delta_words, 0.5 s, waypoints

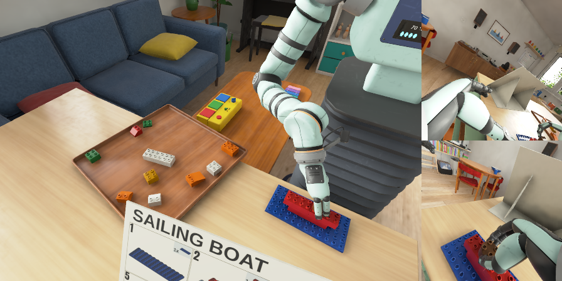R 262 484 276, 35 93 -8, -22 0 -98, 24, tips 13 22 104, 17 58 105, 3 59 105. L 562 397 112, -89 16 43, 43 -5 90, 81, tips 13 10 103, 18 -89 104, 3 -89 105. Base. Camera 549, 0 70 71, 100 0 0

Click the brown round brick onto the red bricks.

R down 9 tipnear 1 tipright 1 close 15t502526490i500483494m501492497 L right 0 tipaway 0 B500500500
